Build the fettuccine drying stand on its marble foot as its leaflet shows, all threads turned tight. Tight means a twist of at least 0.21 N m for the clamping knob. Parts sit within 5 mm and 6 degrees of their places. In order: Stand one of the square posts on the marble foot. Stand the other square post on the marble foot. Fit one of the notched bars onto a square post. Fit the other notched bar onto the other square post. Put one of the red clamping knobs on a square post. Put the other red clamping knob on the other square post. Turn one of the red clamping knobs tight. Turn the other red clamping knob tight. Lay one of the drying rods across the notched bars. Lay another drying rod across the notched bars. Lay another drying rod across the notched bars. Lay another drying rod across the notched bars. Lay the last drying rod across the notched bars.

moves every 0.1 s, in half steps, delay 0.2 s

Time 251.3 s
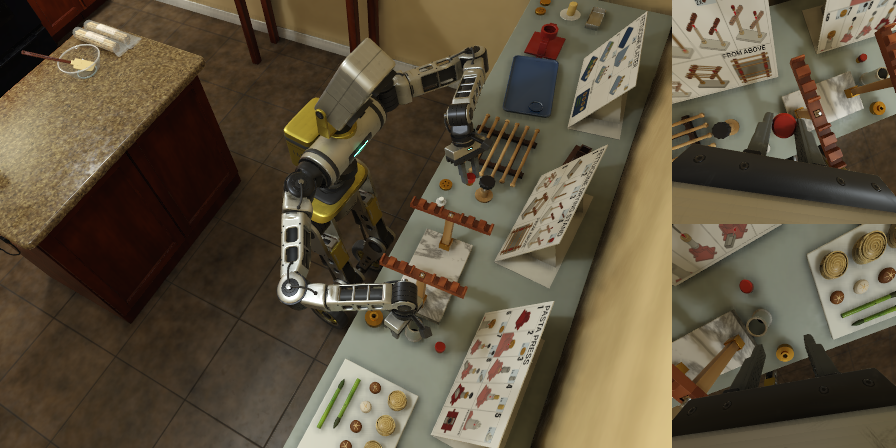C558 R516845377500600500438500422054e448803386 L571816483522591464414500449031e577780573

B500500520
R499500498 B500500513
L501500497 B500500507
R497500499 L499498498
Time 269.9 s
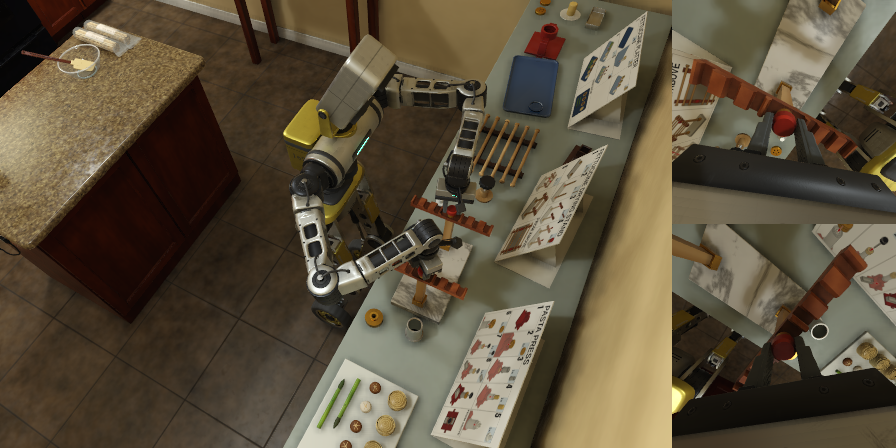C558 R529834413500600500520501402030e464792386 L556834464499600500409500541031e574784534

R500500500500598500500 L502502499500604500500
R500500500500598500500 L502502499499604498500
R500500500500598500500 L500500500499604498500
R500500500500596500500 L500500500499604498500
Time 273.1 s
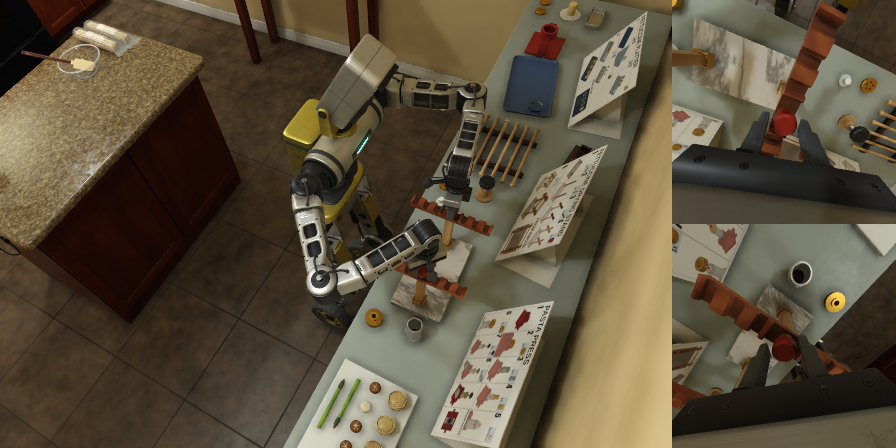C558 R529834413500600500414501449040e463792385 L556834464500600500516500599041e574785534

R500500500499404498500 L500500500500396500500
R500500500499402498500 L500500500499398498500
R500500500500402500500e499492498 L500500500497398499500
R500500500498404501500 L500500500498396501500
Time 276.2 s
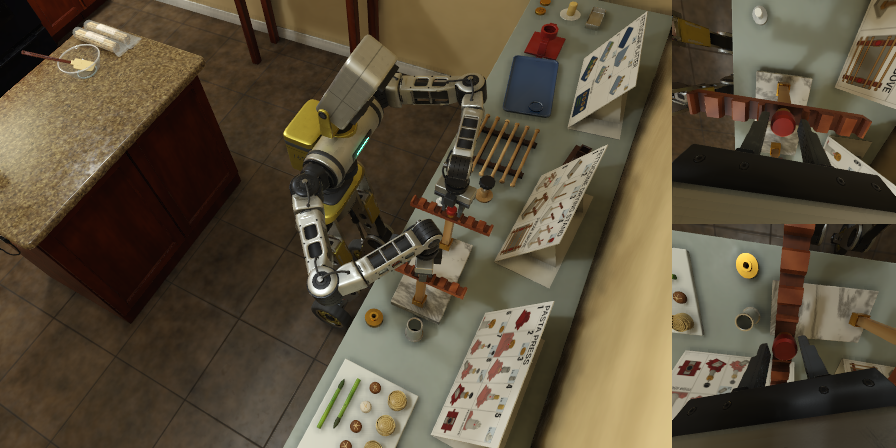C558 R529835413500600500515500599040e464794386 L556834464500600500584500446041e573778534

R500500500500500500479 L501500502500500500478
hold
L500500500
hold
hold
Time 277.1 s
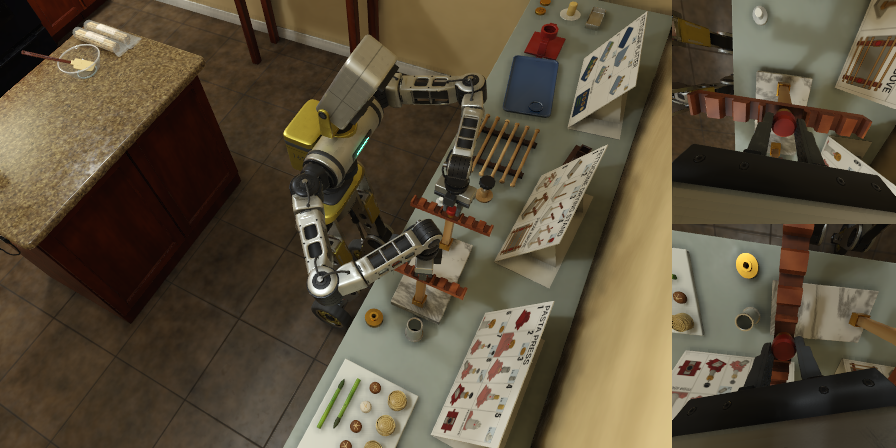C558 R529835413500600500521500598030e464794386 L556834464500600500581500441030e573778534

R500500500500596500500 L500500500500602500500e501504497
R500500500500598500500 L500500500500604500500
R500500500500598500500 L500500500500604500500
R500500500500598500500 L500500500502604499500
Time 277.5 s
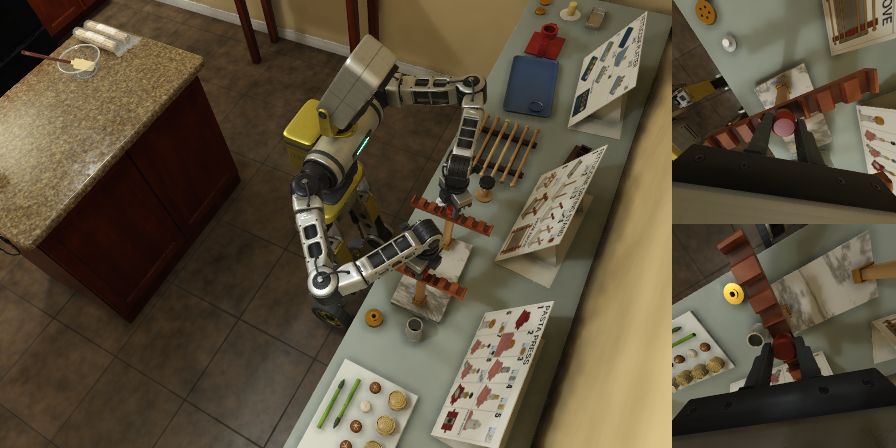C558 R529835413500600500583500555030e464793386 L556834464500600499513499401030e573779534

R500500500500598500500e500494500 L500500500502604499500
R500500500502598499500 L500500500502604499500
R500500500501598497500 L501500502502604499500
R503500501499596498500 L501500502502604499500
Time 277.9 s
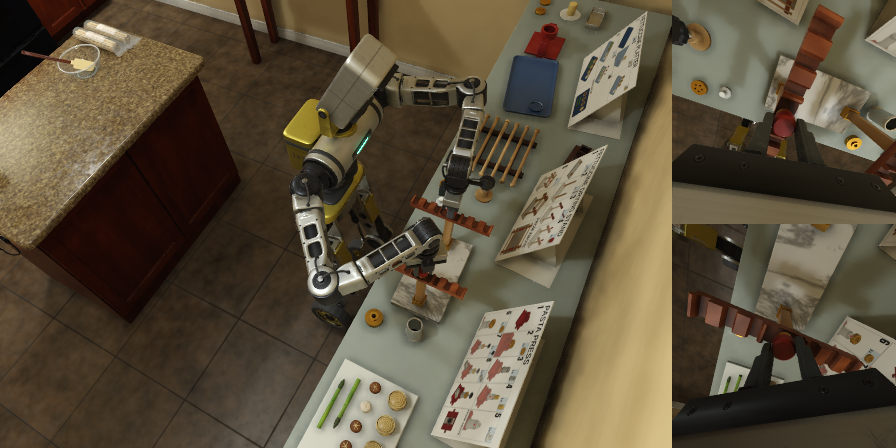C558 R529835413500600500600500495030e464793386 L556834464500600499448500414030e574781534

R503500501500596500500 L501500502502604499500
R502500499500598500500 L501500502502604499500
R500500500499598498500 L502500499502604499500
R500500500499598498500e496492498 L502500499502604499500
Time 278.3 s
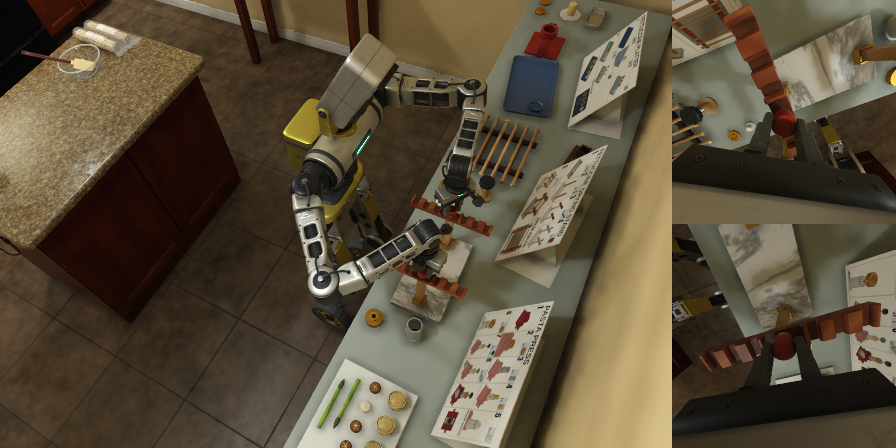C558 R529835413499600500566501425030e464793386 L556835465500600500401500484030e574783534

R502500499499598498500 L500500500501604497500
R502500499499598498500 L501500502499604498500
R502500499499598498500 L503500501500604500500
R502500499499598498500 L502500499502604499500
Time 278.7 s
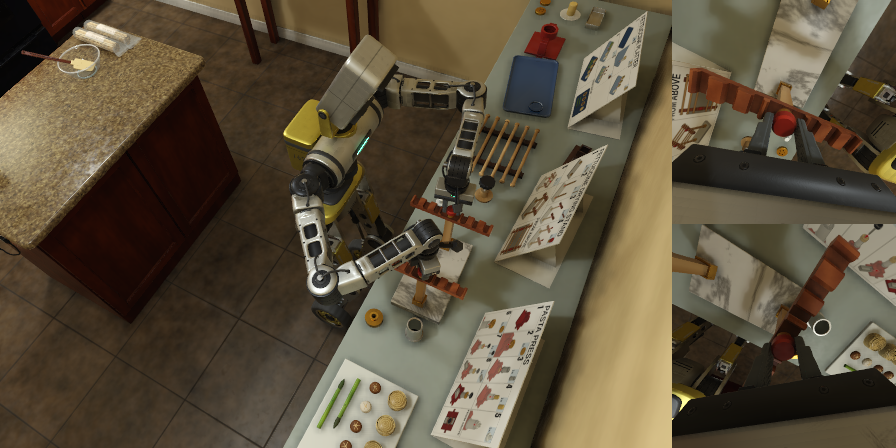C558 R529835413500600500499500400030e464792386 L556835465499600500418500557030e574785534

R502500499500598500500 L500500500501604497500e500498500
R500500500500598500500 L500500500499604498500
R500500500500596500500 L502500499500604500500
R500500500500596500500 L502500499500604500500
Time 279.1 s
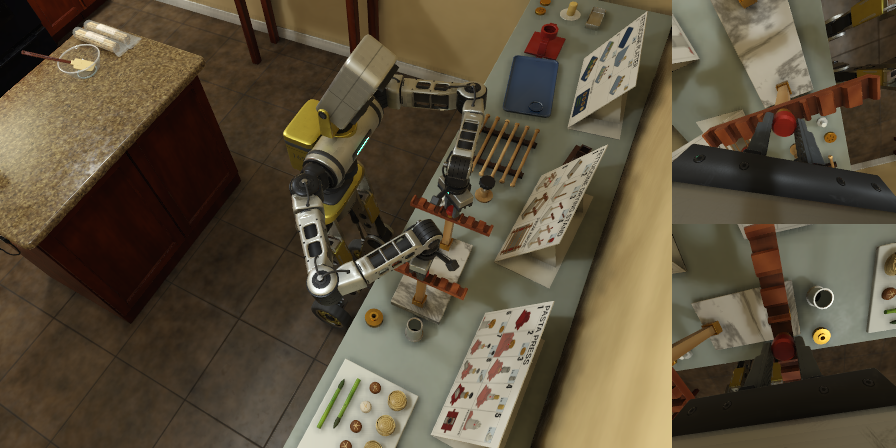C558 R529835413500600500440500420030e464792386 L556835465500600500471500596030e574785534

R500500500500598500500 L500500500500604500500
R500500500500598500500 L500500500499604498500
R500500500500598500500e496494498 L500500500500604500500
R500500500500598500500 L500500500500604500500
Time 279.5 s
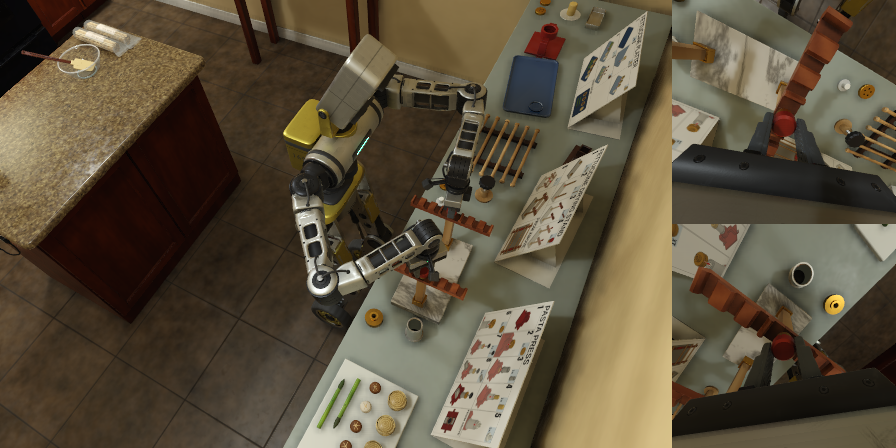C558 R529835413500600500402500479030e464793386 L556835465500600500546500589030e574787534

R502500499499598498500 L500500500500604500500
R502500499499598498500 L500500500500604500500
R502500499501598497500 L500500500502604499500
R502500499499576498500 L500500500502582499500
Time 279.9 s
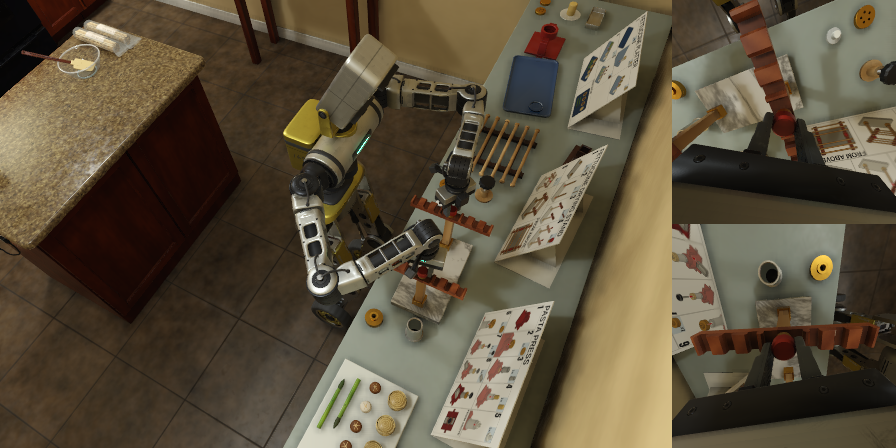C558 R529835413500600500417500556030e464792386 L556835465500600500597500523030e574788534

R500500500499538498500 L500500500502540499500
hold
hold
R502500499 L500500500500500500500
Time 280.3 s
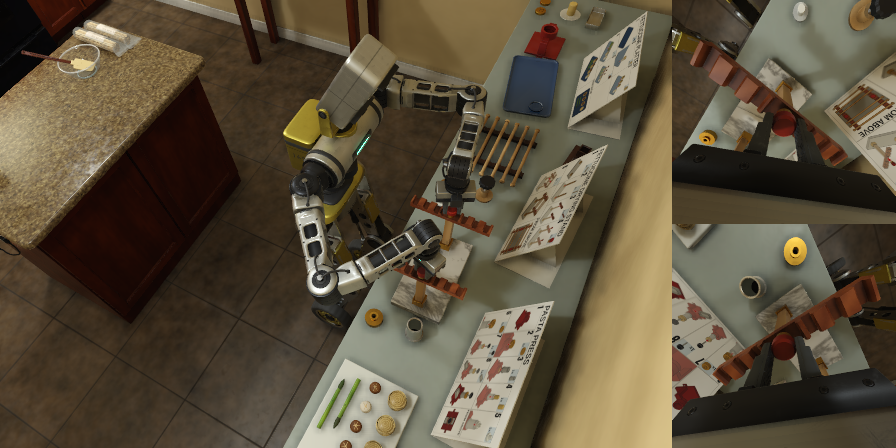C558 R529835413500600500435500576030e463792385 L556835464500600500600500496030e574788534

hold
hold
hold
R500500500499500498510 L500500500500500500510
hold
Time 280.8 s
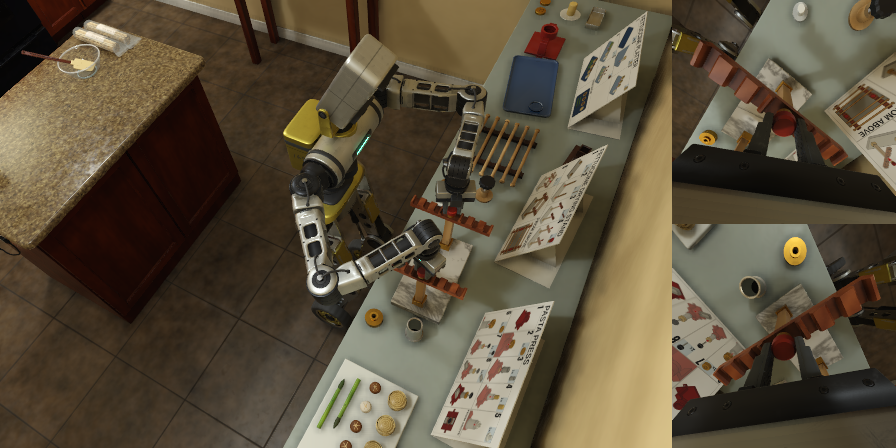C558 R529835413500600500435500576030e463792386 L556835464500600500600500496030e574788534

hold
hold
R500500500500478500500 L500500500500478500500
R500500500500440500500 L500500500500436500500
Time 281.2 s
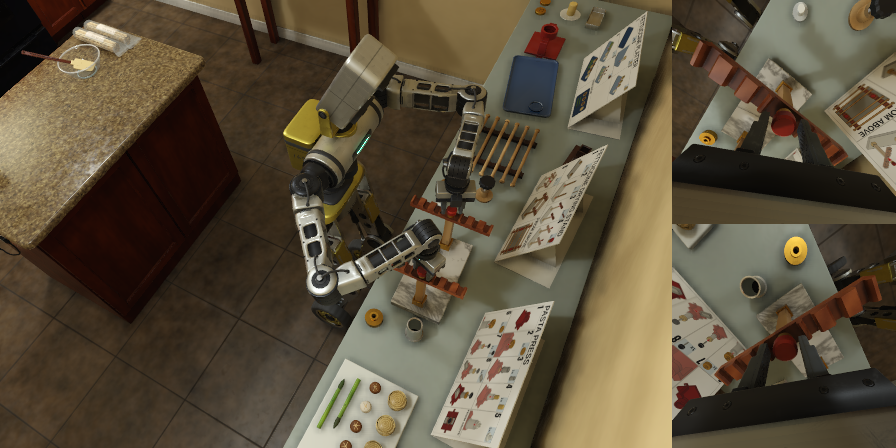C558 R529835413501600500435500576040e463792385 L556835464500600500600500496040e574788534

R500500500500414500500e502496499 L500500500500406500500
R500500500500406500500 L500500500500398500500
R500500500500404500500 L500500500500398500500
R500500500500404500500 L500500500500396500500e499490498
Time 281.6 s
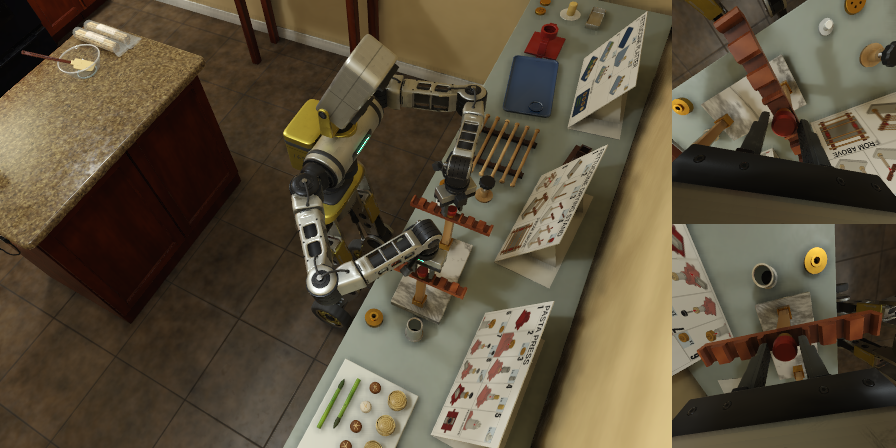C558 R529835413501600500402500522040e463792385 L556835465500600500580500560040e574788534

R500500500500404500500 L500500500500396500500
R500500500499404498500 L500500500500396500500
R500500500499404498500 L500500500500396500500
R500500500500404500500 L500500500500396500500
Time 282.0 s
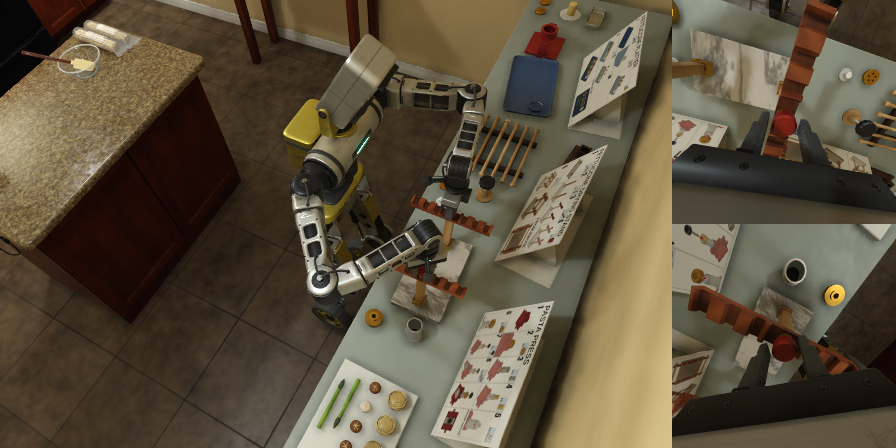C558 R529835413501600500408501461040e463792385 L556835464500600500525500597040e574786534

R500500500500404500500 L500500500500396500500
R500500500500404500500e499492498 L500500500499396498500
R500500500499406498500 L500500500499396498500
R500500500499406498500 L500500500498396501500
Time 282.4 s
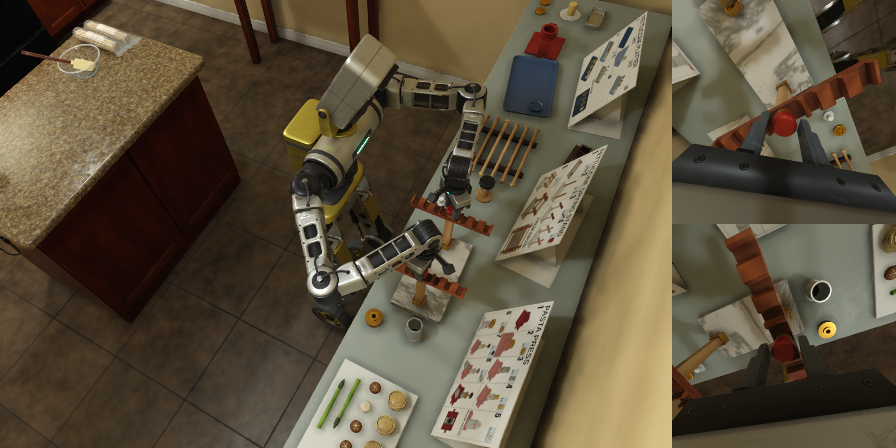C558 R529835413500600501456501410040e463792385 L556835464500600500451500587040e574785534

R500500500500404500500 L502500499498396501500
R500500500498404501500 L503500501500396500500e499486503
R500500500500404500500 L500500500500398500500
R500500500500404500500 L498500501500398500500
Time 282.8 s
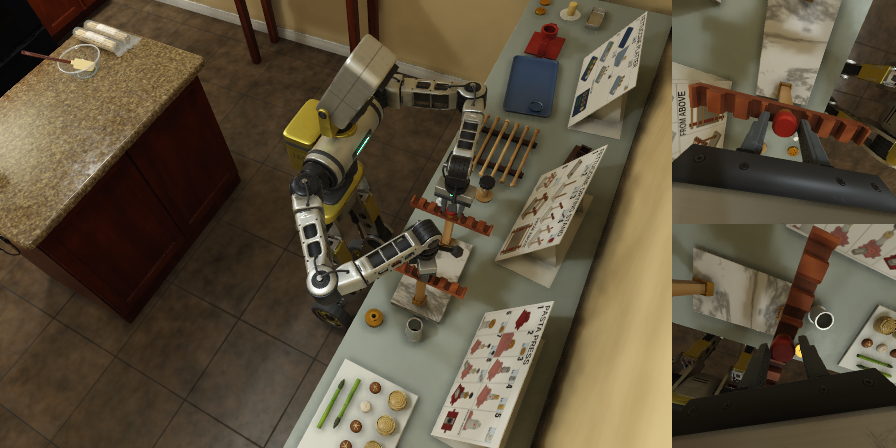C558 R529835413500600500533500406040e463792386 L556835464500600500402500519040e574784534

R500500500500404500500 L500500500500396500500
R500500500499404498500 L500498500500396500500
R500500500500404500500 L500500500500396500500
R500500500500404500500 L500500500500396500500
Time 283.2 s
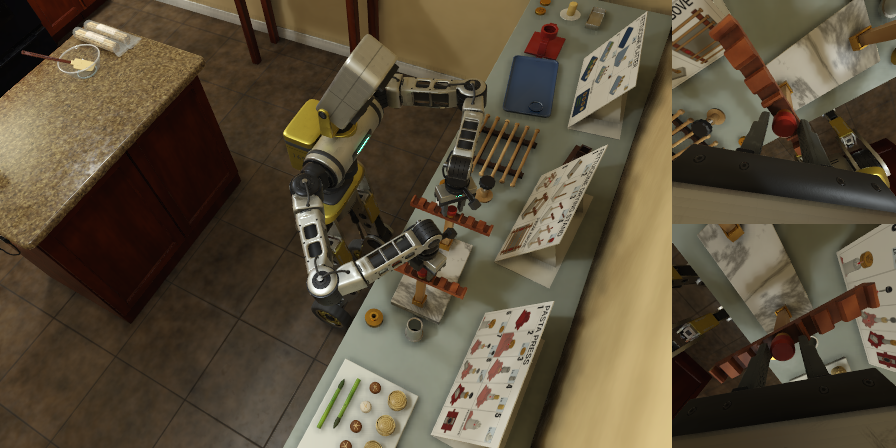C558 R529835413501600500582500443040e463793386 L556835464500600500411500454040e574782534

R500500500500404500500e500496500 L500500500500396500500
R500500500500404500500 L500500500499396498500
R500500500500404500500 L500500500499396498500
R500500500500404500500 L500500500500396500500
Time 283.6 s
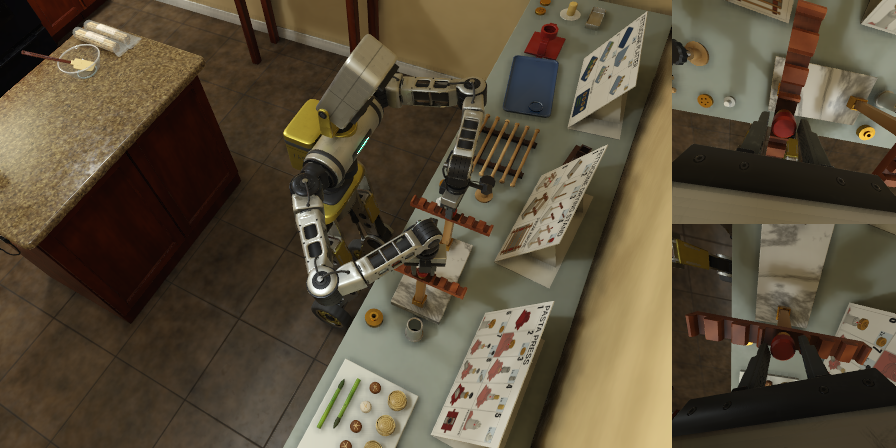C558 R529835413500600500600500510040e464793386 L556835464500600500468500405040e574781534

R500500500499404498500 L500500500500396500500
R500500500499404498500 L500500500500396500500
R500500500500406500500 L500500500498398501500
R500500500498406501500 L500500500498396501500
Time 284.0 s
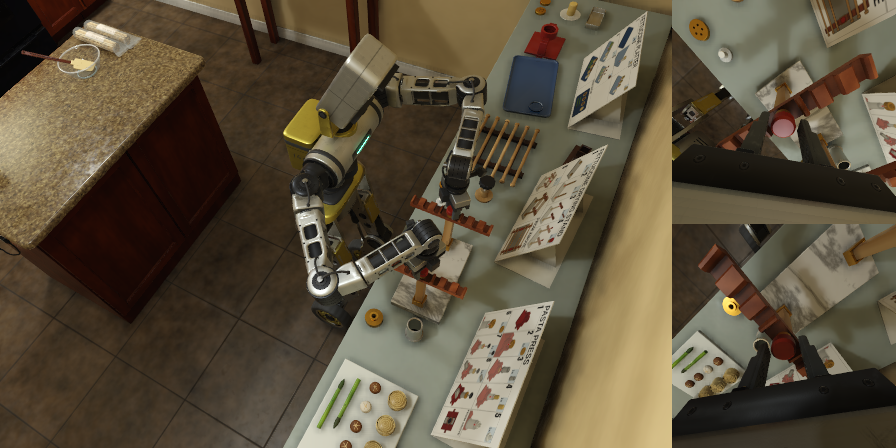C558 R529835413501600500569499573040e463794386 L556835464500600500543500410040e573779534

R500500500498426501500e499492498 L500500500500418500500
R500500500500462500500 L500500500500460500500e497490499
hold
hold
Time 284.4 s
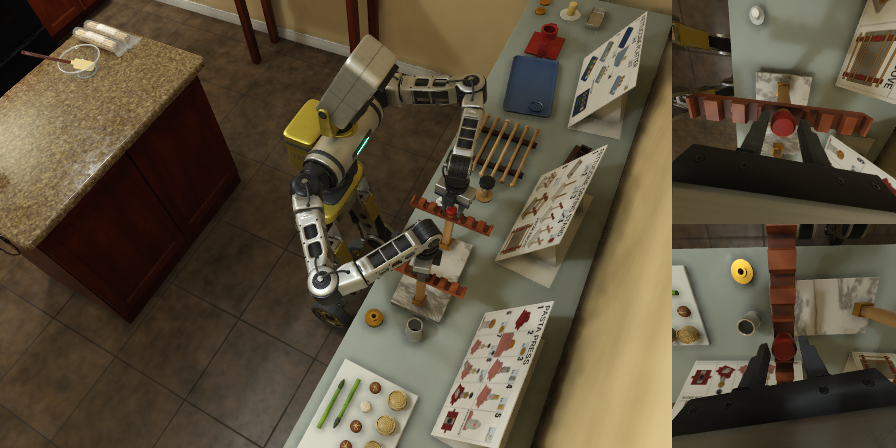C558 R529835413500600500524500597040e464793386 L556835464500600500584500446040e573778534

hold
R500500500500500500478 L500500500500500500479
hold
hold
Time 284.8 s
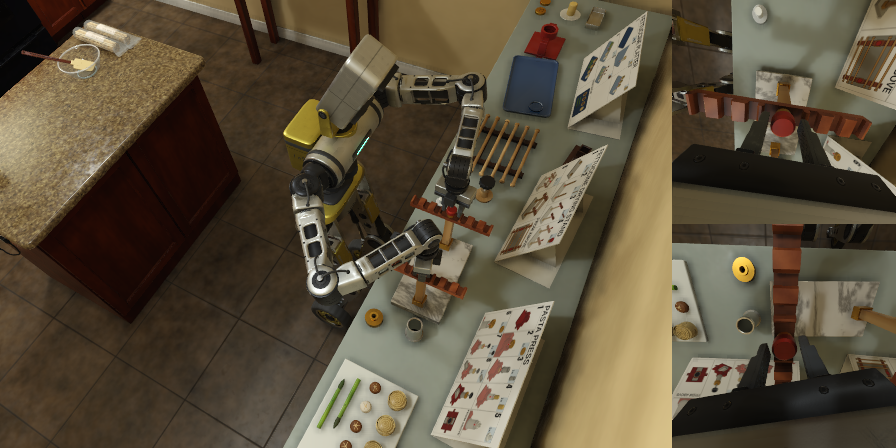C558 R529835413500600500524500597031e463793386 L556835464500600500584500446039e573777534

hold
R500500500500522500500 L500500500500524500500
R500500500500560500500 L500500500500564500500
R500500500500586500500 L500500500502594499500
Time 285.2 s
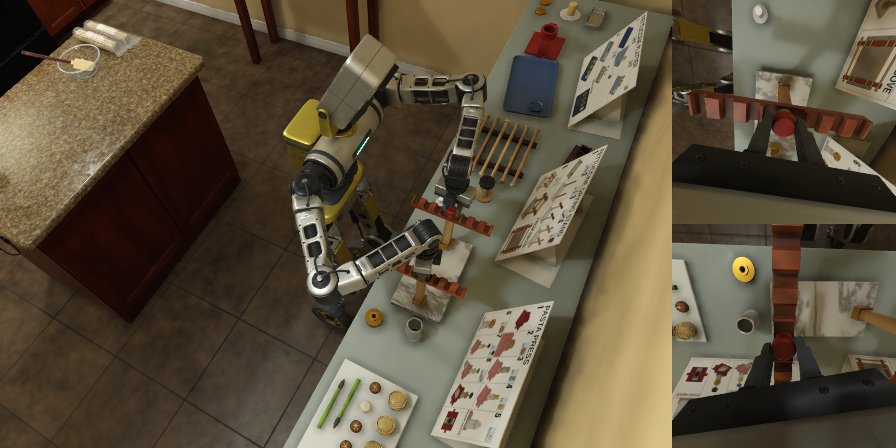C558 R529835413500600500530500595030e463793386 L556835464500600500581500441031e573777534

R500500500500594500500 L500500500502602499500
R500500500500596500500 L500500500502604499500
R500500500500596500500 L501500502500604500500
R500500500502596499500 L501500502502604499500
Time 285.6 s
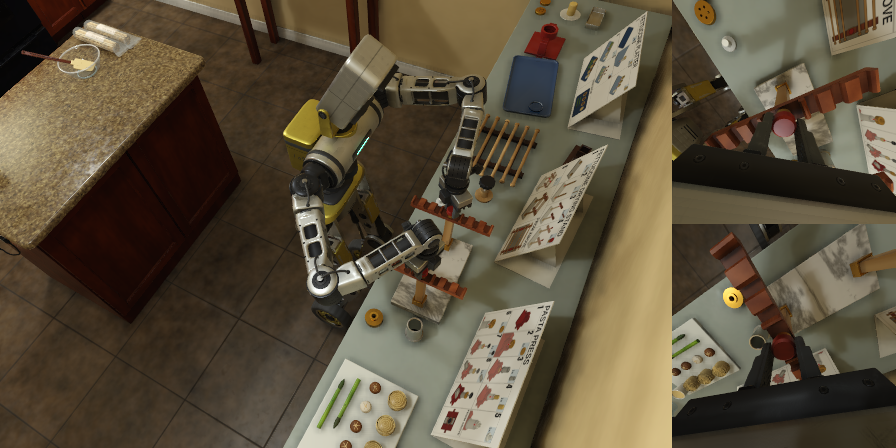C558 R529835413500600500582500557030e464793386 L556835464500600500522500402031e573780534

R500500500502596499500 L500500500502604499500
R500500500502596499500 L500500500502604499500
R503500501500596500500 L500500500502604499500
R503500501500596500500 L501500502502604499500
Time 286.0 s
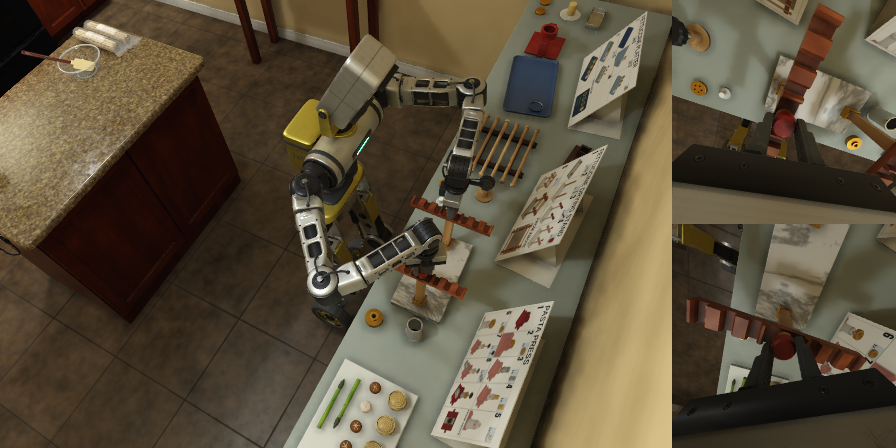C558 R529835413500600500598500481030e464793386 L556835464500600499440499420031e574782534

R501500502501596497500e497494499 L501500502502604499500
R500500500501596497500 L501500502502604499500
R502500499499596498500 L500500500502604499500
R502500499500596500500 L500500500501604497500
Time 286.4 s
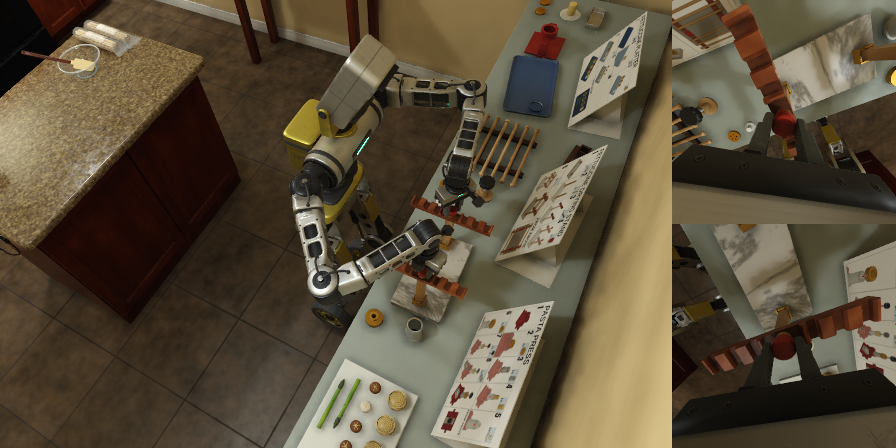C558 R529835413500600500569500427030e464793386 L556835464500600500403499475031e574784534

R502500499499596498500 L500500500501604497500
R500500500499596498500 L503500501500604500500
R500500500499596498500 L502500499500604500500
R502500499500596500500 L502500499499604498500
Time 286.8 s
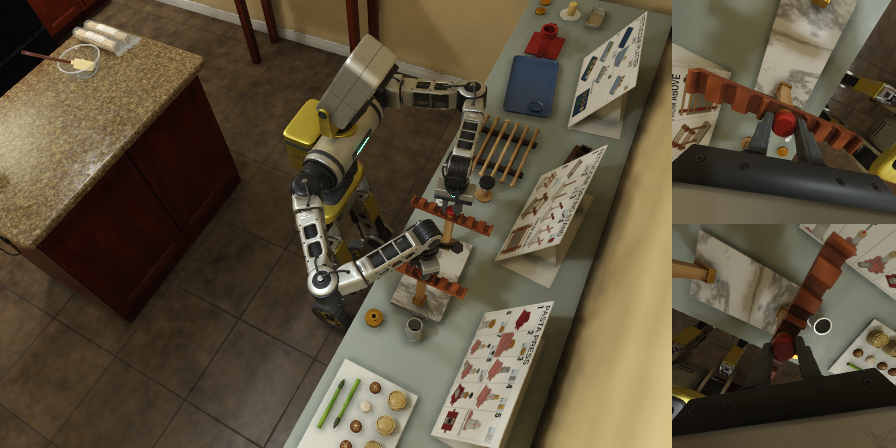C558 R529835413500600500505500400030e464793386 L556835465500600500413500549031e574785534

R502500499500596500500e499492498 L500500500499604498500
R500500500500596500500 L502500499499604498500
R500500500499596498500 L502500499499604498500
R500500500500596500500 L502500499500604500500
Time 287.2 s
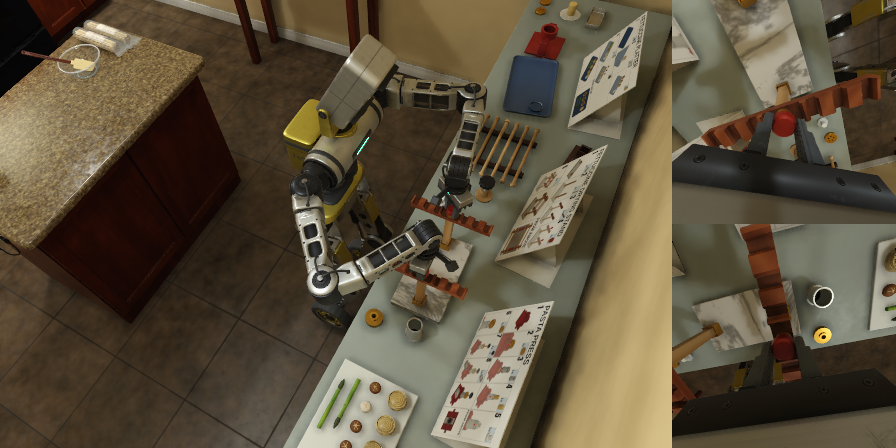C558 R529835413500600500432500427030e463792386 L556835465500600500481500598031e574786534

R502500499500596500500 L500500500500604500500e500496500
R500500500500596500500 L500500500499604498500
R500500500500596500500 L500500500499604498500
R500500500502596499500 L500500500502604499500
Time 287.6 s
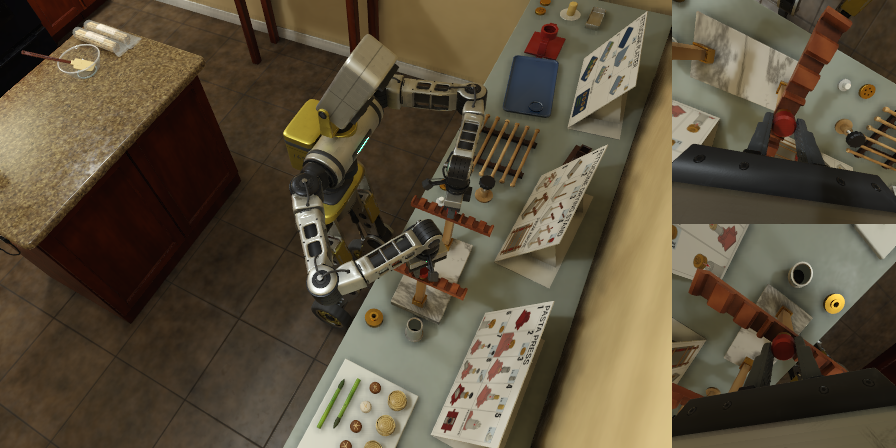C558 R529835413500600500402500480030e464792386 L556835465500600500546500589031e574786534

R502500499502596499500 L500500500502604499500
R503500501499596498500 L500500500502604499500
R501500502499596498500 L500500500502604499500
R500500500499576498500 L501500502502580499500
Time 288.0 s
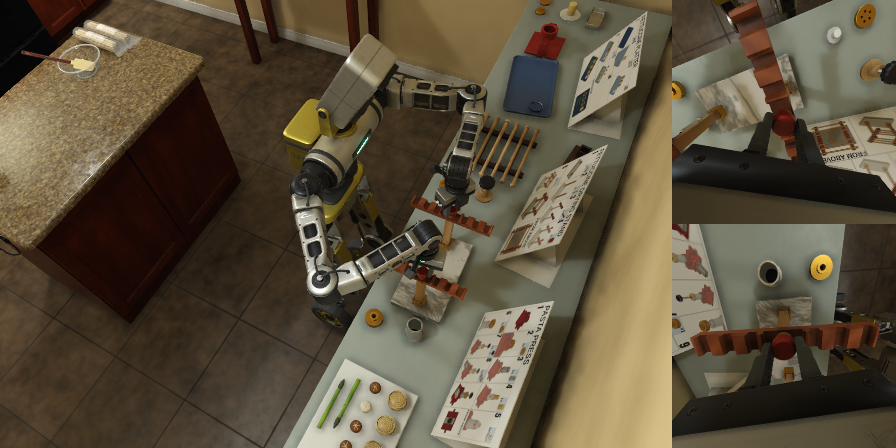C558 R529835413500600500417500556030e464792386 L556835464500600500597500523031e574787534

R502500499501538497500 L501500502502540499500
R502500499
hold
hold
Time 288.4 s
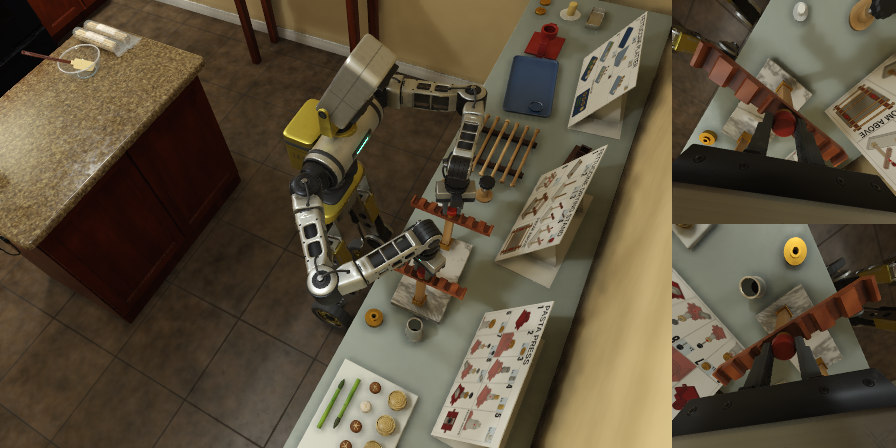C558 R529835413500600500435500576030e463792386 L556835465500600500600500495031e574788534

R502500499499500498510 L502500499500500500510
hold
L500500500
hold
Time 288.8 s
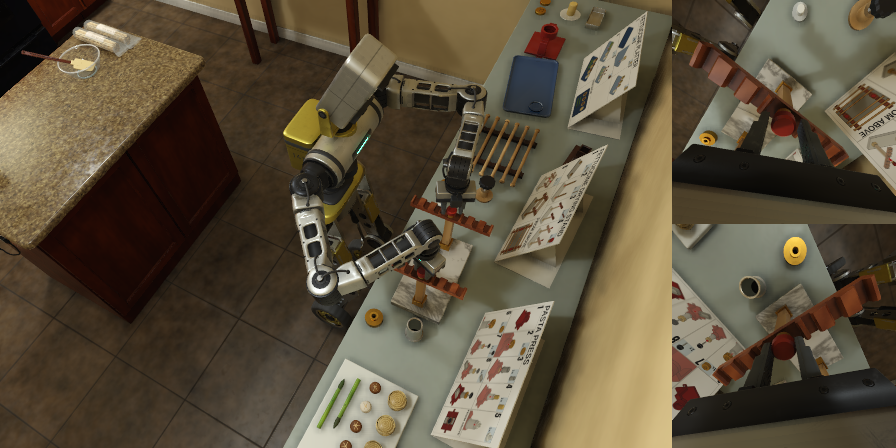C558 R529835413500600500435500576030e463792386 L556835464500600500600500495041e574788534

hold
hold
R498500501500478500500 L500500500499476498500
R498500501500438500500e499494498 L500500500499432498500
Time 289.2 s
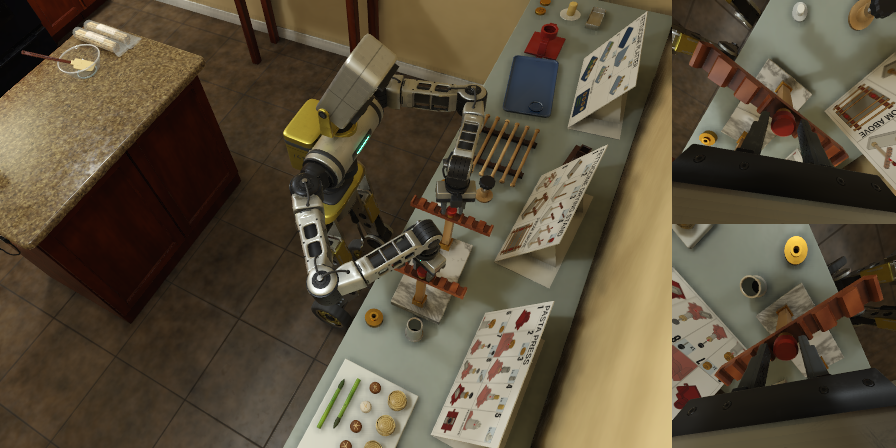C558 R529835413501600500435500576040e463792385 L556835465500600500600500495041e574788534

R500500500500408500500 L500500500500402500500
R500500500500400500500 L500500500500392500500
R500502500498400501500 L500500500500390500500
R500500500500398500500 L500500500498390501500
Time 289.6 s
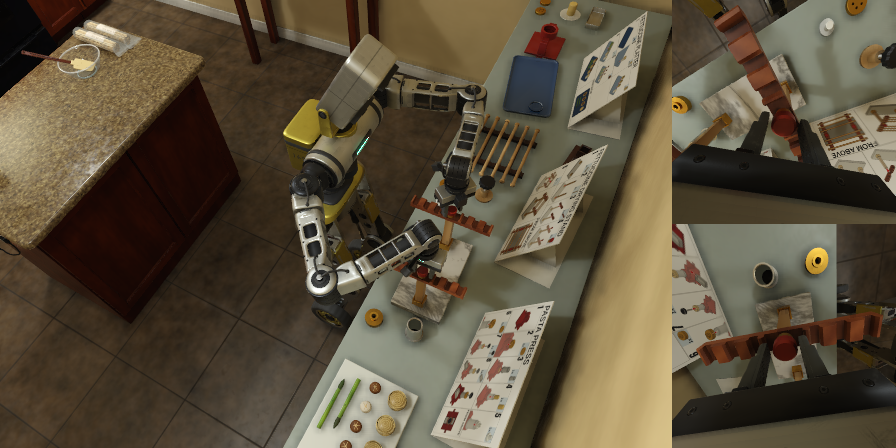C558 R529835413501600501404500528040e463792385 L556835464501600500584500555041e574787534

R500500500500398500500 L500500500498390501500
R500500500499400498500 L500500500500390500500
R500500500499400498500 L500500500500390500500e499490498
R500500500500398500500 L500500500500392500500
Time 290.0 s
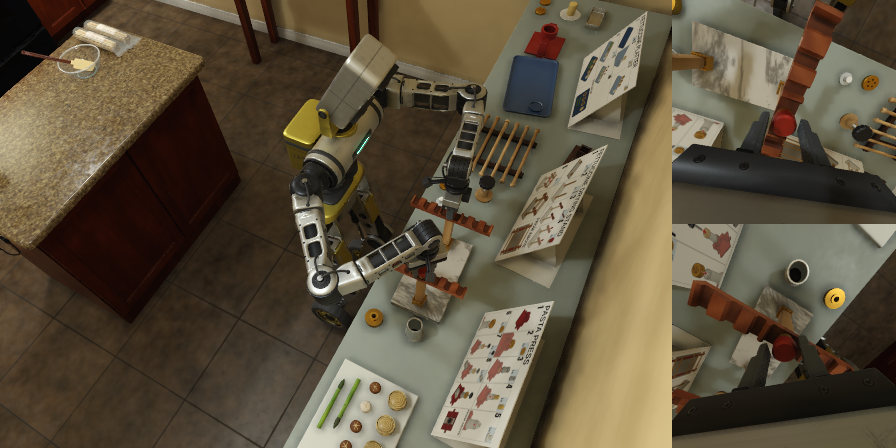C558 R529835413500600500411500455040e463793386 L556835464500600500518500598041e574787534

R500500500500398500500 L500500500498392501500
R500500500500400500500e503496501 L500500500498390501500
R500500500500400500500 L500500500500390500500
R500500500499400498500 L500500500500390500500
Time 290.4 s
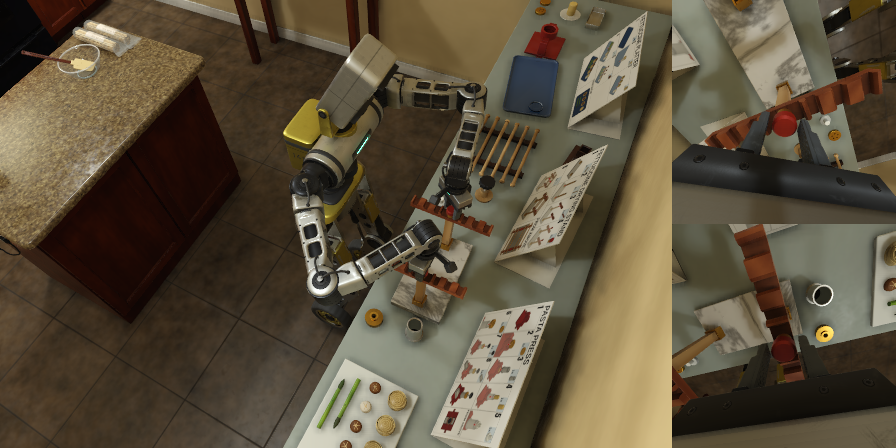C558 R529835413500600500465500406040e463793386 L556835464500600500441500581041e574786534

R500500500499398498500 L500500500500390500500
R500500500500398500500 L500498500500390500500
R500500500500398500500 L500498500500390500500e498484501
R500500500500400500500 L500500500500392500500
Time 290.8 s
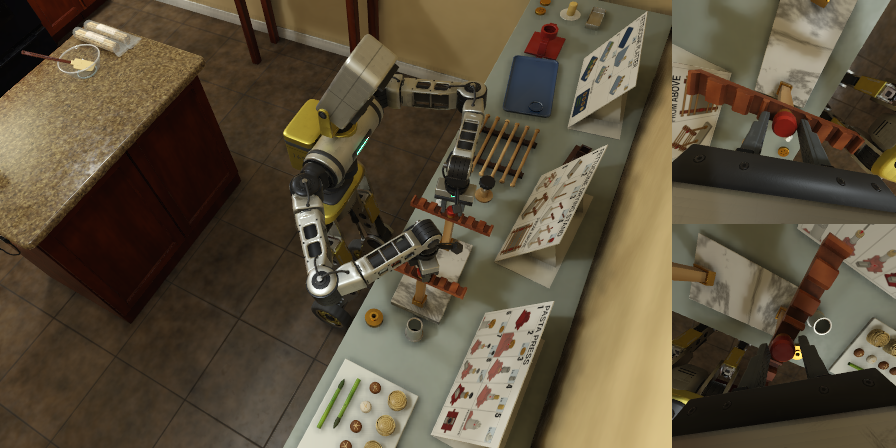C558 R529835413501600500538500408040e463793386 L556835464500600500401500513041e574785534

R500500500500400500500e503494501 L500500500499392498500
R500500500500400500500 L500500500499390498500
R500500500499398498500 L500500500500390500500
R500500500499398498500 L500502500498390501500
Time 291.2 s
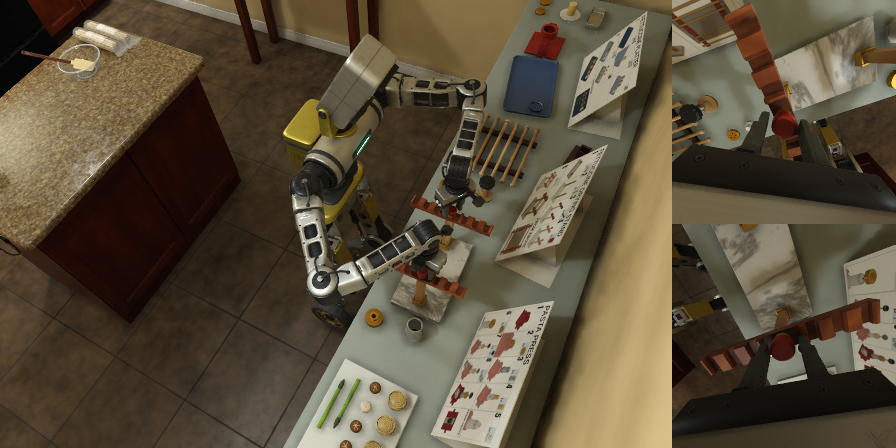C558 R529835413500600500594500467040e463793386 L556835464501600500429500430041e574782534

R500500500500400500500 L500500500498390501500
R500500500498400501500 L500500500500390500500
R500500500498398501500 L500500500500390500500
R500500500500398500500 L500500500500392500500
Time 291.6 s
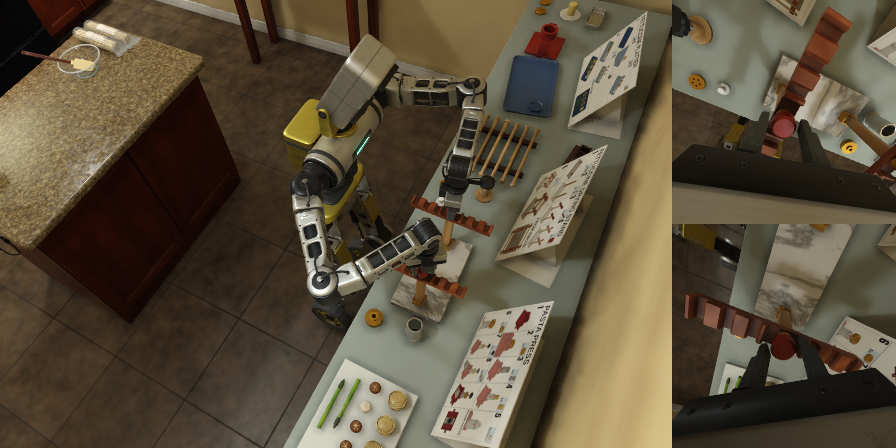C558 R529835413501600500595499531040e464794386 L556835464500600500492500400041e574781534

R500500500500400500500e500496500 L501500502500392500500
R500500500500400500500 L500500500500390500500
R500500500500420500500 L499500498500414500500
R500500500500460500500 L500500500500458500500
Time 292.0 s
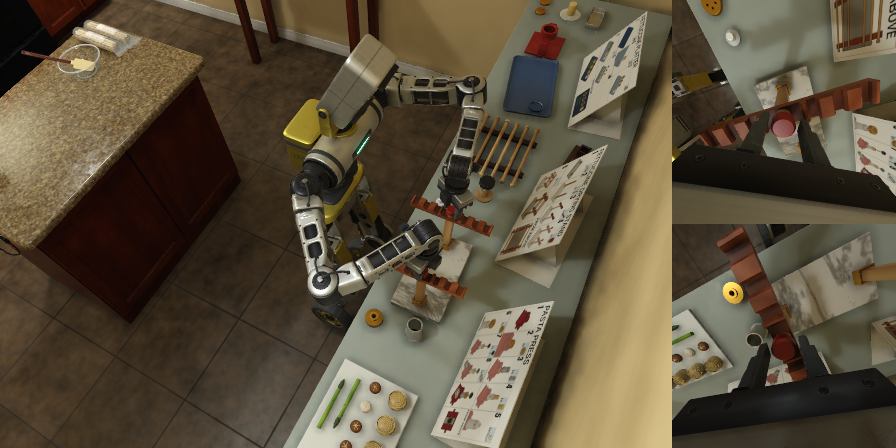C558 R529835413500600500549500587040e464793386 L556835465500600500566500425041e573779534

hold
R500500500
L500500500500500500500
hold
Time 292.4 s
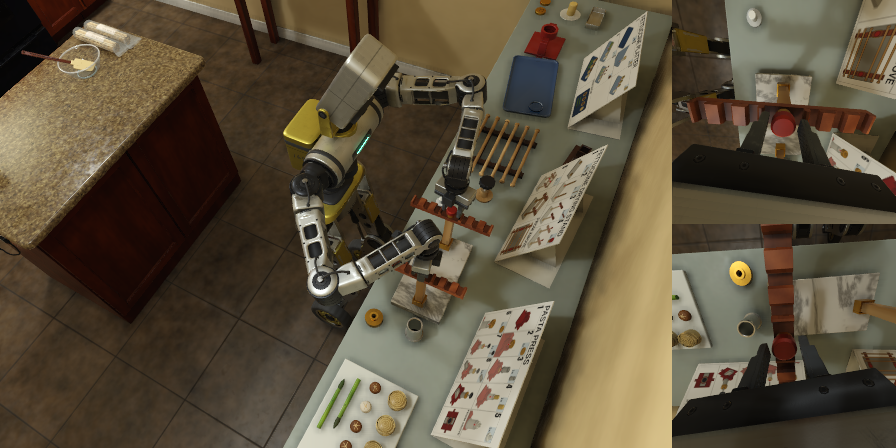C558 R529835413500600500532500595040e464793386 L556835465500600500579500439041e573778534

hold
R500500500500500500478 L500500500500500500478
hold
hold
hold
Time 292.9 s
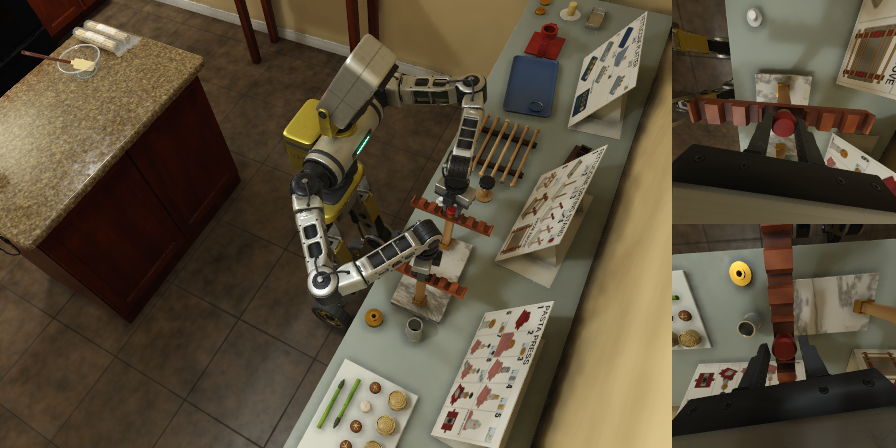C558 R529835413500600500532500595031e464793386 L556835465500600500579500439031e573778534

R500500500500522500500 L500500500500524500500
R500500500500562500500 L500500500500566500500
R500500500500590500500 L500500500500598500500
R500500500500598500500 L500500500500608500500
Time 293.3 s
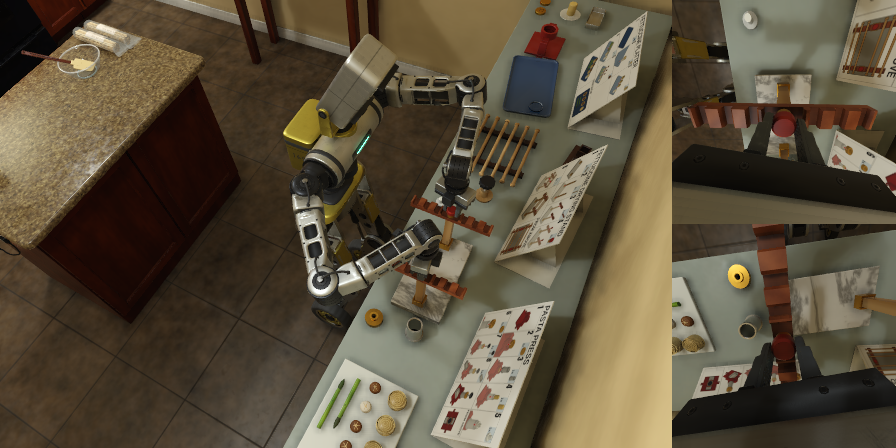C558 R529835413500600500551500586030e464794386 L556835464500600500564500423031e573779534

R500500500500598500500 L500500500500608500500
R500500500502600499500e500492500 L500500500502608499500
R500500500502600499500 L500500500502608499500
R500500500502600499500 L500500500502608499500
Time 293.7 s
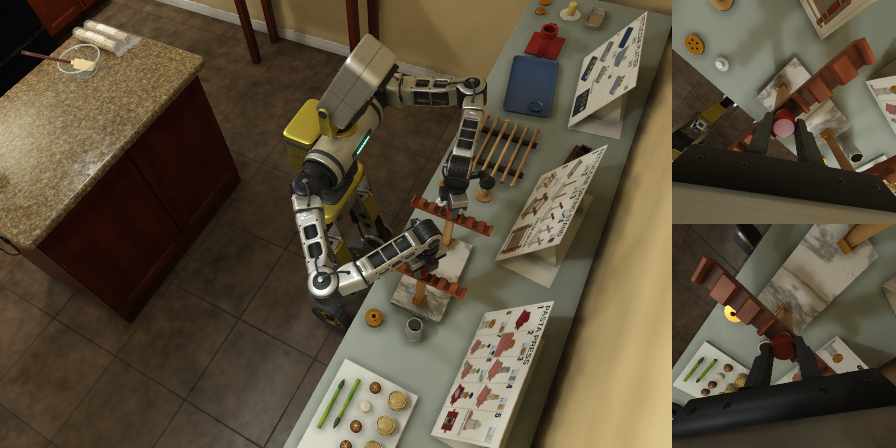C558 R529835413500600500598500521030e464793386 L556835464500600499480500402031e574781534

R501500502502600499500 L500500500502608499500
R501500502502600499500 L501500502502608499500
R503500501500598500500 L501500502502608499500
R502500499500598500500 L501500502502608499500
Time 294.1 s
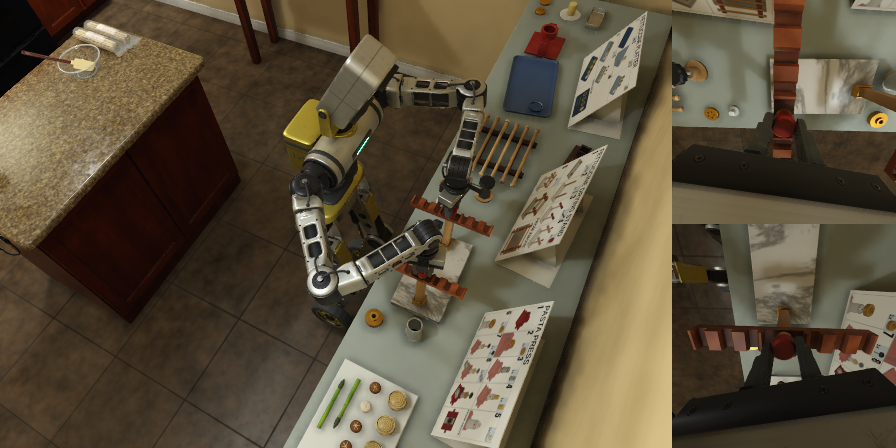C558 R529835413500600500591500458030e464793386 L556835464500600499422500438031e574783534

R500500500499600498500 L501500502502608499500
R500500500499600498500e493492497 L500500500502608499500
R502500499499600498500 L500500500502608499500
R502500499499600498500 L502500499502608499500e500500500
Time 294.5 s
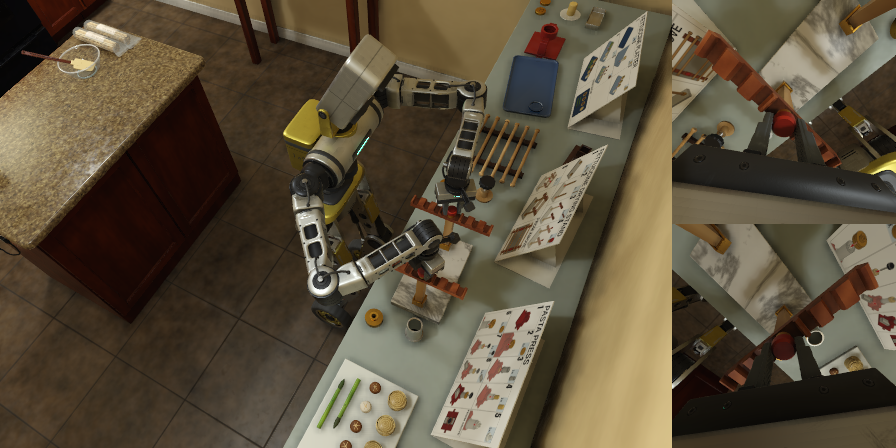C558 R529835413500600500540500408030e464793386 L556835464500600500401500512031e574785534

R502500499499600498500 L502500499502608499500
R500500500499600498500 L500500500500608500500
R500500500500600500500 L501500502499608498500
R502500499500598500500 L501500502500608500500
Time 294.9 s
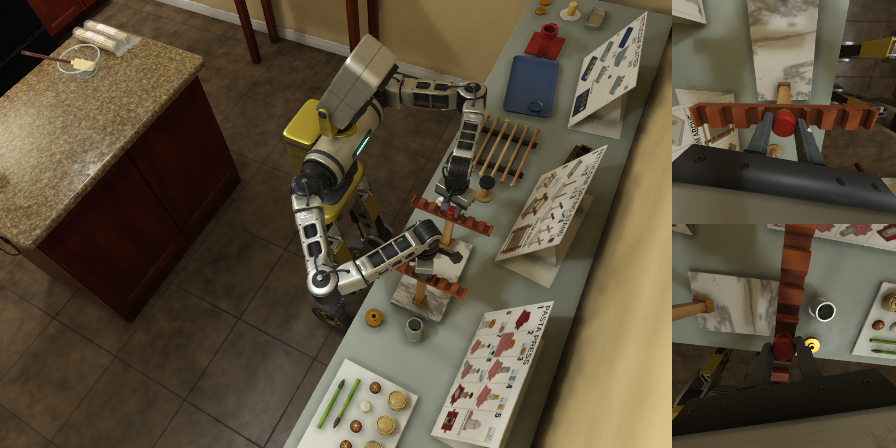C558 R529835413500600500467500405030e463792386 L556835464500600500439500580031e574786534

R502500499500598500500 L502500499500608500500
R500500500500600500500 L500500500500608500500
R500500500499600498500 L500500500500608500500
R500500500501600497500 L500500500502608499500
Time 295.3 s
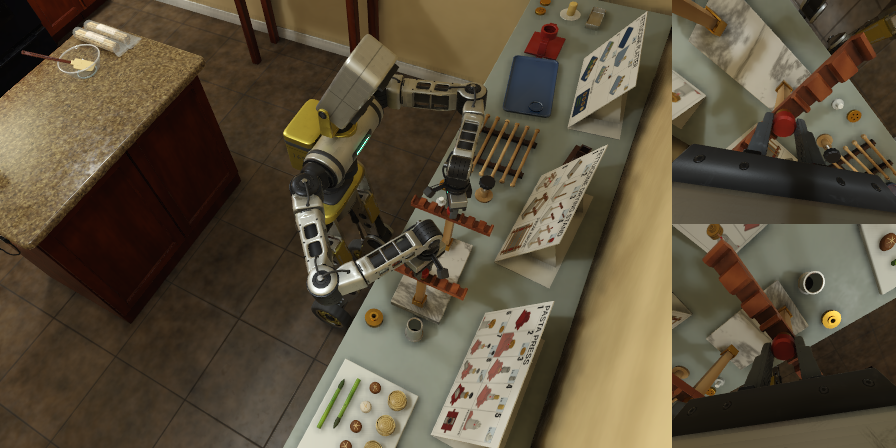C558 R529835413500600500413500451030e464793386 L556835465500600500515500599031e574787534

R502500499502600499500 L500500500502608499500
R502500499502600499500e499492498 L500500500502608499500
R500500500500602500500 L500500500500610500500
R500500500500602500500 L500500500500612500500
